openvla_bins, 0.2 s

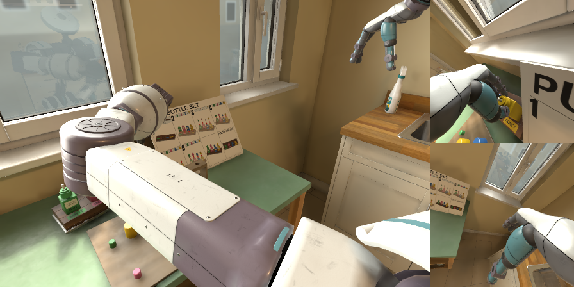R 502 -263 781, 2 89 46, -24 -44 86, 119, tips 21 -14 152, 30 130 154, 6 130 155. L -326 44 932, -4 90 43, 97 -6 22, 24, tips 22 -33 153, 34 -77 154, 9 -78 154. Base. Camera 1455, -2 -89 -46

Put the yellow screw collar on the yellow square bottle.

128 128 128 128 128 128 255 128 128 128 128 128 128 128 128 128 128 128 129 130 198 164 19 128 128 128 128 128 128 128 128 128 128 128 128
